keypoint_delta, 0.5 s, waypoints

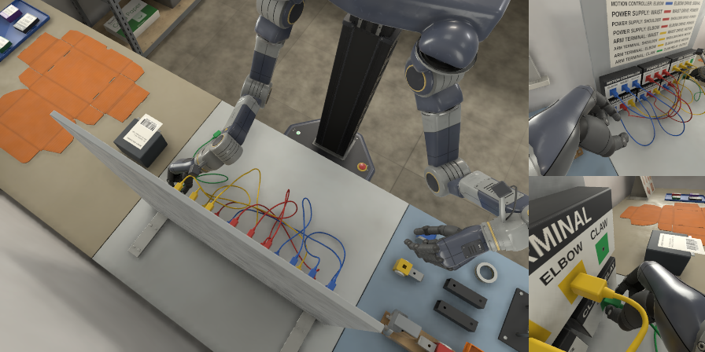R -292 978 355, -31 79 -53, -87 -1 49, 4, tips 17 33 124, 16 60 126, 7 45 62, -10 43 56, -22 42 51. L 322 785 169, -50 79 35, 73 16 67, 11, tips 15 -28 124, 15 -65 125, 7 -43 74, -10 -40 66, -21 -39 59. Base. Camera 1056, -2 92 38, 100 3 0

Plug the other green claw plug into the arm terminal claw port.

R509475513505501497493501503t498495501i499506500m500497507r500498508l501498506 L500500500500500500500500500t500500500i501501500m500500499r500500500l499500500 B500500500
